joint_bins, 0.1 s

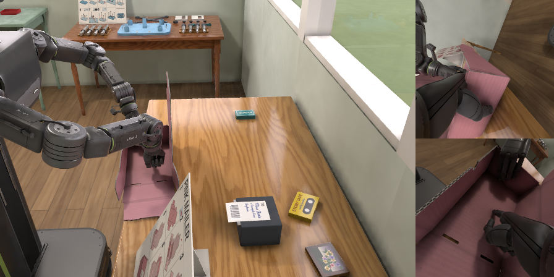R joints 76 30 -98 85 87 -62 -33, 502 -95 803, -1 -37 -93, 3 93 -38, 0, tips 24 69 71, 23 121 82, 4 34 54, -9 32 49, -24 30 46. L joints 48 57 -79 117 54 -33 -36, 450 118 805, 49 0 -87, 0 100 0, 7, tips 12 -28 104, 18 -47 105, 4 -48 104, -10 -47 102, -24 -47 92. Torso joints 701. Base. Camera 664 -1098 1567, 3 85 -53, 100 -4 -1

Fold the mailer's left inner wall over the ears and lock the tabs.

128 128 128 128 128 128 128 0 128 128 128 128 128 128 128 128 128 128 128 128 128 128 128 128 128 128 127 128 128 127 0 128 128 128 128 128 128 128 128 128 128 128 128 128 128 128 128 128 128 128
